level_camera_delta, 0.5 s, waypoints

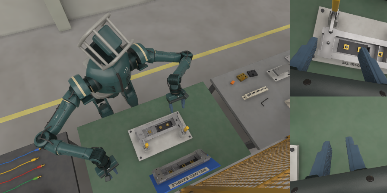R -144 1051 48, 26 91 -34, -79 -1 -62, 25. L 236 983 423, 21 85 -48, -92 1 -39, 70. Base. Camera 2067, 3 89 46, 100 -3 0

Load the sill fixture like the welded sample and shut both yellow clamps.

R500500500 L497499504503500501500
